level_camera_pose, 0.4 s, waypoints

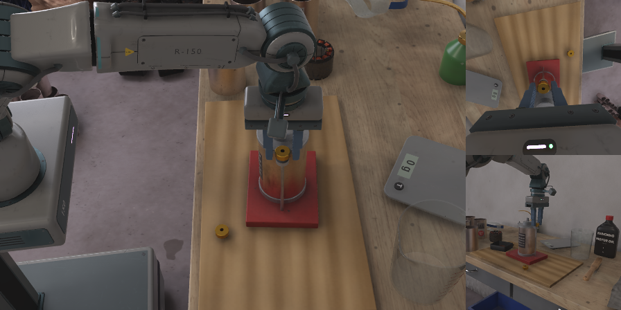R 38 672 573, 0 100 0, -100 0 6, 31. Camera 868, -5 76 65, 100 6 0
R509668393500600500400500506031

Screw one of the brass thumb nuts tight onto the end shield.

R509668394500600500439500421031
